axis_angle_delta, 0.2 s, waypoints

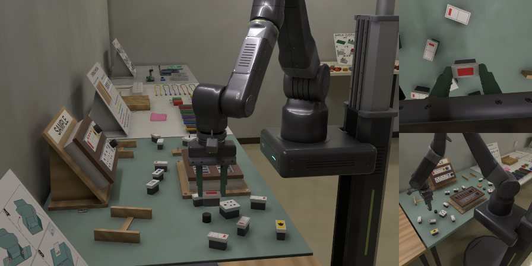R 407 327 105, 0 0 -100, 100 -5 0, 44. Base. Camera 551 1292 544, -11 -95 -29, -99 12 -1

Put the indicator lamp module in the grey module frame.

position: -0.2 -5.9 0.8; rotation: -0.12 0.08 0.99 0.9; gripper: 3.4
base: 0.0 0.0 0.0
